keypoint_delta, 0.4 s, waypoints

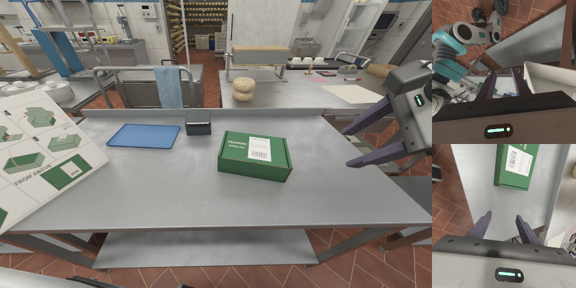R 311 221 243, 9 90 42, 19 -43 88, 70. L -618 346 -27, 68 67 30, -71 49 51, 44. Base. Head 13 41. Camera 1254, 0 66 75, 100 0 0

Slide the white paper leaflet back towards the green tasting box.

R500500500500501500500501500 L468537509486508499493507511 B500500500
